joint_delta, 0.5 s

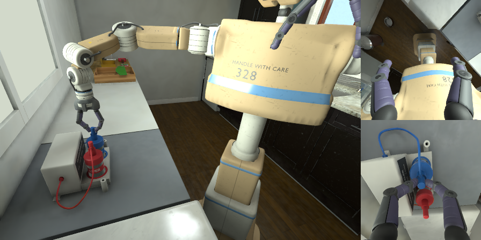R joints 94 69 -115 63 -71 11 -41, 337 -613 180, 0 0 -100, -60 80 0, 10, tips 0 -13 145, 0 14 145. L joints 169 -1 -124 91 -46 78 -80, 275 72 579, 0 0 -100, 0 -100 0, 126, tips 0 75 146, 0 -74 147. Torso joints 716. Base. Camera 759 2 609, -79 -37 -48, -45 89 6

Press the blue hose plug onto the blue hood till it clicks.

R512503502502486497496542t500476500i500520501 B500500500
